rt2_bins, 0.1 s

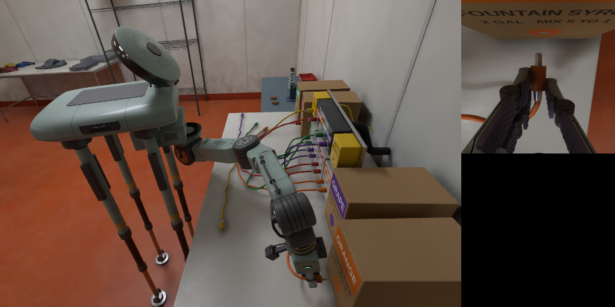R 507 -630 75, 24 -5 -97, -22 -98 -1, 16. Base. Camera 302 -917 682, 9 82 -56, 98 -16 -8

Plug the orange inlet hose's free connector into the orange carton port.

0 130 127 127 128 128 128 254 128 128 128
